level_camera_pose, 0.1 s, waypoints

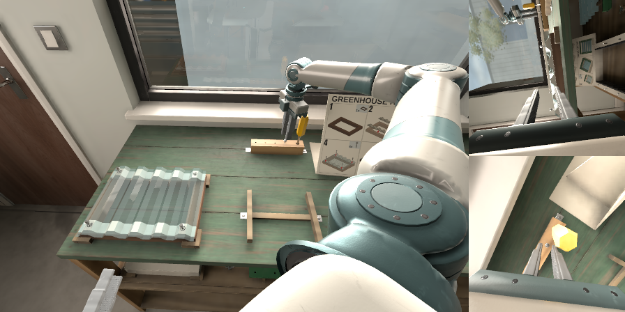R 212 550 695, 0 100 0, 30 0 -95, 24. L -296 576 170, 4 -1 100, 0 100 1, 40. Base. Head -45 44. Camera 644, 0 70 72, 100 0 0
R553638424500600500530500405024 L426644293504499600500600501040 B500500500 E500500

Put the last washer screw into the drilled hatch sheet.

R553641423500600500530500405024 L426644292 B501501500 E500498
